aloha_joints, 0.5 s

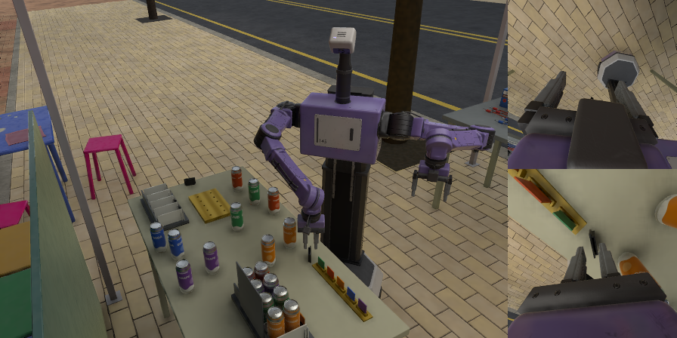R joints 96 1 64 59 85 85 12, 570 20 69, 0 0 -100, 30 -95 0, 27. L joints 122 98 75 129 -33 -134 82, 351 390 230, 0 0 -100, 0 -100 0, 94. Torso joints 742. Base. Camera 1693 349 1057, -78 -38 -49, -40 91 -6
[2.138, 1.711, 1.302, 2.251, -0.578, -2.339, 1.437, 1.00, 1.675, 0.011, 1.119, 1.034, 1.478, 1.479, 0.207, 0.28, 0.742, 0.000, 0.000, 0.000]

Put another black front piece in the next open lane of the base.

[2.137, 1.710, 1.302, 2.251, -0.578, -2.339, 1.437, 1.00, 1.656, 0.014, 1.115, 1.030, 1.473, 1.457, 0.214, 0.28, 0.742, 0.000, 0.000, -0.001]
